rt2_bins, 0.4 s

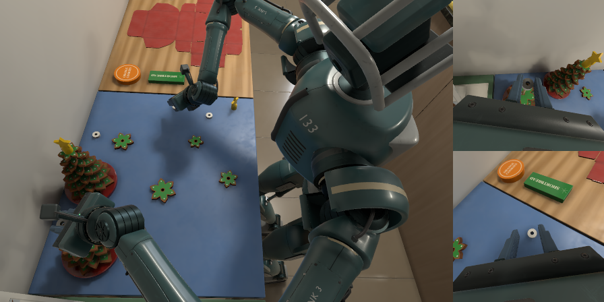R 446 -292 60, 51 -50 -70, -70 -71 0, 40. L 616 219 221, 77 -21 -60, -27 -96 -1, 23. Base. Camera 308 422 829, -5 -55 -84, -100 -1 6

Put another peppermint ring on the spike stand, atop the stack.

0 128 128 128 128 128 128 163 131 126 115 128 128 128 220 128 128 128
